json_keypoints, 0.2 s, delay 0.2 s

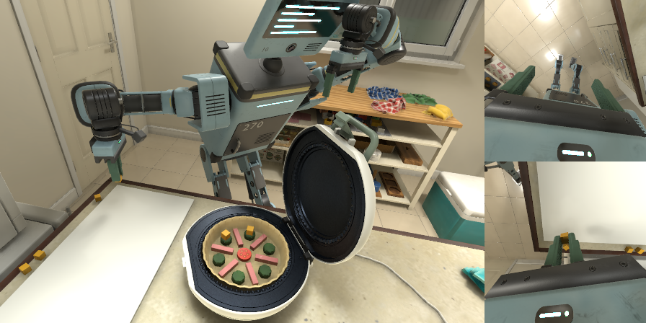R 211 -580 105, 1 -1 -100, 89 -45 1, 15. L 352 100 311, 0 0 -100, 0 -100 0, 110. Base. Camera 896 -635 571, -69 48 -55, 53 84 7
{"right": {"points": [209.8, -579.5, 224.7, 195.4, -572.3, 104.5, 226.4, -587.9, 104.8]}, "left": {"points": [351.4, 100.3, 430.9, 351.5, 35.3, 310.9, 351.6, 165.3, 310.9]}, "base": [0.0, 0.0, 0.000]}

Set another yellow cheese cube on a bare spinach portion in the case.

{"right": {"points": [259.3, -561.0, 236.9, 245.4, -554.1, 116.7, 275.8, -568.9, 117.1]}, "left": {"points": [351.5, 100.3, 430.9, 351.6, 35.3, 310.9, 351.7, 165.3, 310.9]}, "base": [0.1, -0.1, 0.000]}
